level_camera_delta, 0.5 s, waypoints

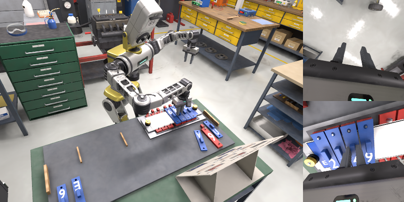R 231 792 869, 0 100 -1, -89 0 -46, 13. L 336 676 1345, 0 100 0, -79 0 62, 40. Base. Camera 860, 4 63 77, 100 -7 0

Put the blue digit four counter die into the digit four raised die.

R500504500500500500510 L500500500 B500500500
